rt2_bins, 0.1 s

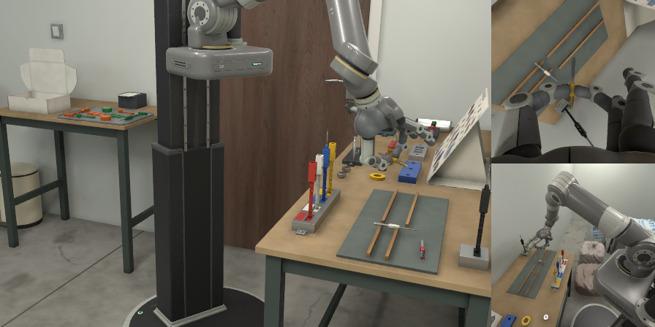R 682 136 185, 4 53 -84, 14 83 53, 4, tips 0 -16 158, 30 97 176, 0 11 160, -30 95 176. Base. Camera 1550 -913 556, -79 55 -28, 57 82 2

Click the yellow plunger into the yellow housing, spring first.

0 126 131 135 135 130 116 255 128 128 128 128 128 128 128 128 128 128 128 128 128 128 128
